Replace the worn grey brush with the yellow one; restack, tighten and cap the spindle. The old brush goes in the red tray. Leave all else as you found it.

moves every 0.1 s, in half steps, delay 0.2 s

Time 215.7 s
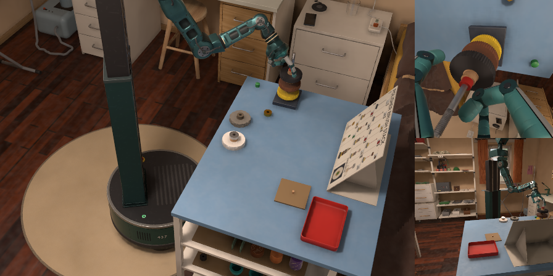C545 R582839696531595505438516577095t500429652i481489599m435537653e493809688

R424524434500518502500
R426536426500524502500
R432542424500528502500
R436544422500530502500
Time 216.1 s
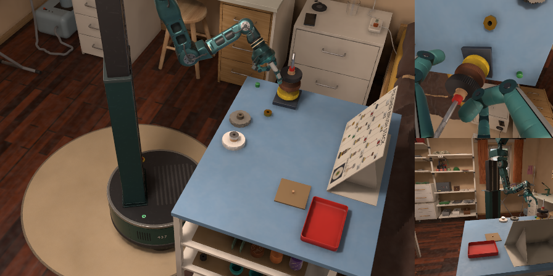C545 R566842682531595502448515584095t500429652i481489599m435537653e478814682

R436546422500530502500
R436546424500530500500
R436544424498530500500
R436544422498530502500
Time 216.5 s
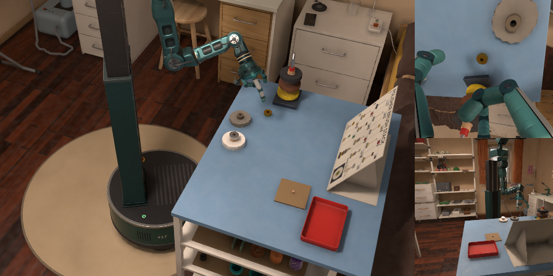C545 R553851667530595497465514593095t500429652i481489599m435537653e468816679

R436544422500530502500
R436544422500530502500
R436546422498528502500
R442542428498526500500
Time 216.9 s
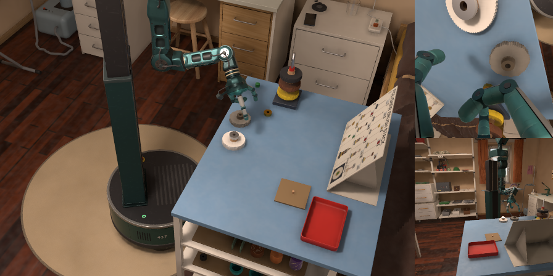C545 R537861648527596490490514599095t500429652i481489599m435537653e455816679

R450536436498524500500
R463528453498518502500
R481518471498512502500
R490510488
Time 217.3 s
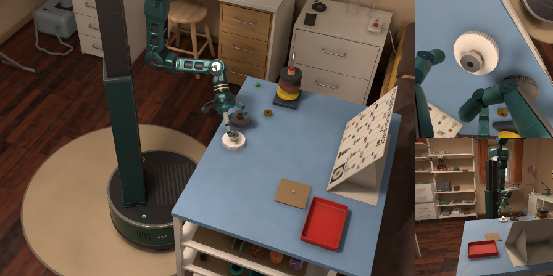C545 R527868635525596485506514599095t500429652i481489599m435537653e451816681

hold
R500502500
hold
R502504500
R502520500
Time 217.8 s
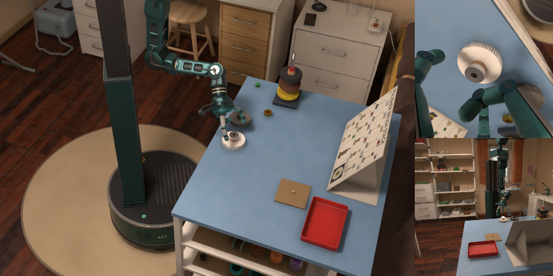C545 R525869633524596484509515599095t500429652i481489599m435537653e451816681

R502538500
R502556500
R502564500
R500554500
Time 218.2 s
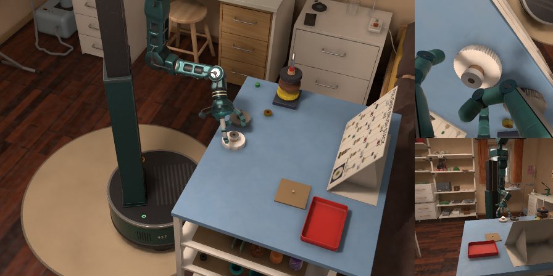C545 R526876633524596484509515599095t500429652i481489599m435537653e452816681

R500538500
R500520500
hold
hold
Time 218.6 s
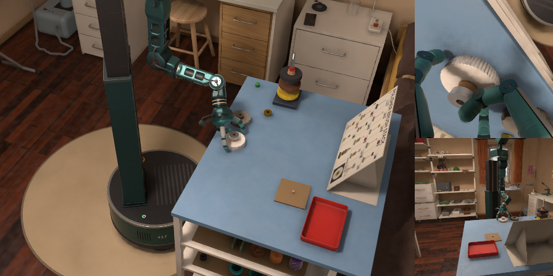C545 R526885633524596484509515599095t500429652i481489599m435537653e453816680

Rt500503500m506497500
Rt500515502m514492502
Rm514492502
Rt500513501m514492501
Rt500510501m514492501
Rt500512501
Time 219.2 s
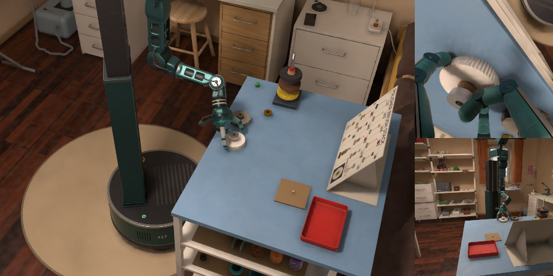C545 R526884633524596484509515599082t500438654i481489599m444532654e453816680

Rt500513501
hold
hold
R500486500
R502462502
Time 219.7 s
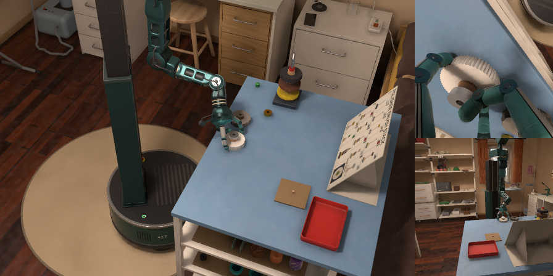C545 R526884632524596483509515598081t500439655i481489599m444532654e453816680

R506438504
R510422510500496500500
R523418525500490498500
R537422539500486498500
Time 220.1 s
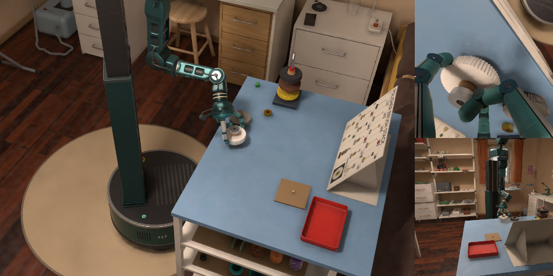C545 R527872634524596484508515599081t500440655i481489599m444532654e452816681

R549428549500482500500
R554434556500480500500
R556436558502480500500
R556436558502480500500
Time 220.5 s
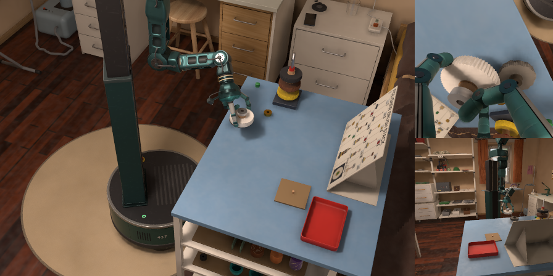C545 R536855644527595486496515599081t500440655i481489599m444532654e456816679

R556434558500478500500
R556434558500478500500
R556434560502478498500
R556436558502480498500
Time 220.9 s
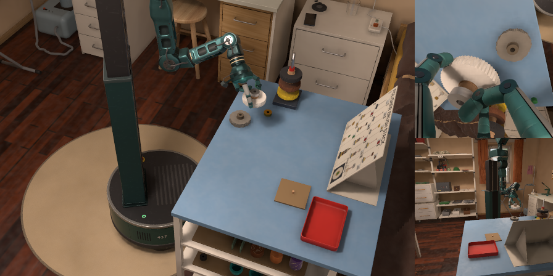C545 R548840657528596491480515597081t500440655i481489599m444532654e468816678

R556436556500480500500
R556434558500480500500
R556436558502480498500
R558440558502478498500
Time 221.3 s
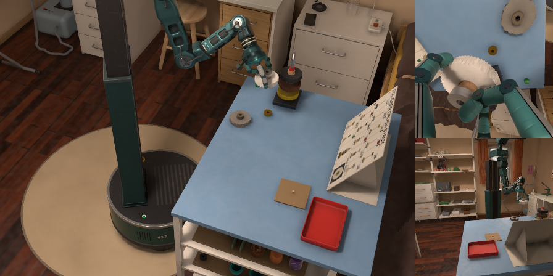C545 R561826670529595495465515593081t500440655i481489599m444532654e484813682

R558450560500480500500
R560460562500480500500
R560472560500482498500
R558482560500482498500
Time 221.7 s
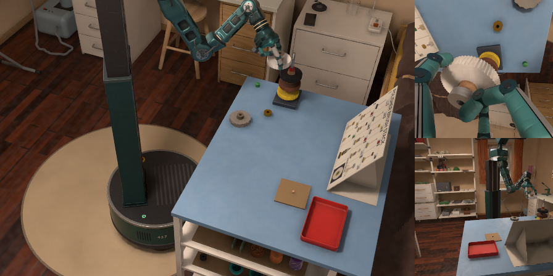C545 R573814683530595500451515586081t500440655i481489599m444532654e499806687

R556488558502484498500
R550492554502486498500
R541510541500488498500
R527528527500492498500
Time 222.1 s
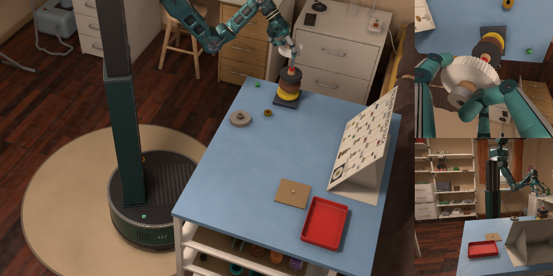C545 R586811696530595504441515580081t500440655i481489599m444532654e508800693

R514534514
R502530504
R498518500
hold
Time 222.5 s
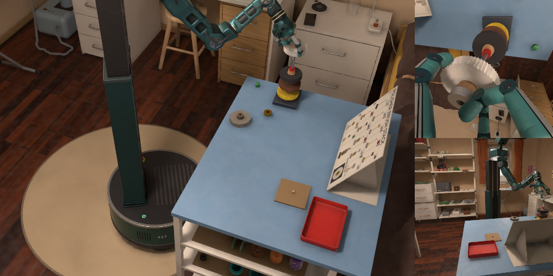C545 R590817700530595505439515577081t500440655i481489599m444532654e507800694

R500502500
hold
hold
R500504498
R500506496
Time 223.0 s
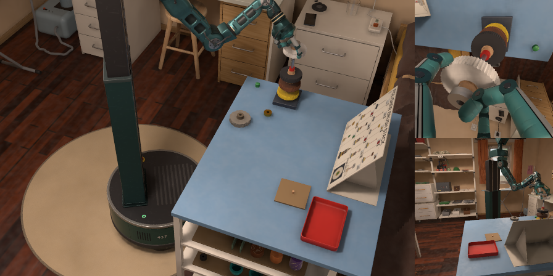C545 R589818700531595505439516578081t500440655i481489599m444532654e507801693

R500508498
R500508500
R500508500
R500508500
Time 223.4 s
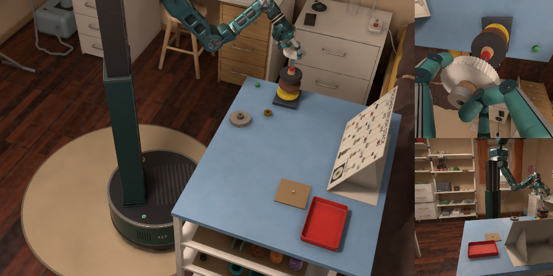C545 R590819700531595505439516578081t500440655i481489599m444532654e506801693

R500510500
R500510500
hold
hold
